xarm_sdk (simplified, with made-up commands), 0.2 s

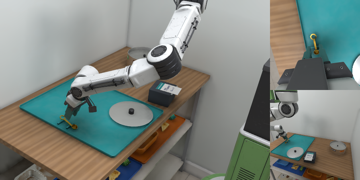R 615 388 72, 37 1 -93, 3 -100 0, 28. Base. Camera -203 1237 893, 45 -74 -50, -82 -56 10
arm.set_servo_cartesian([614.6, 387.7, 72.0, 179.9, -21.8, 1.6])
arm.set_gripper_position(254)
base.move(0.0, 0.0, 0.0)

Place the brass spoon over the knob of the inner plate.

arm.set_servo_cartesian([621.2, 388.3, 54.2, 180.0, -21.2, 1.6])
base.move(0.2, -0.2, 0.0)
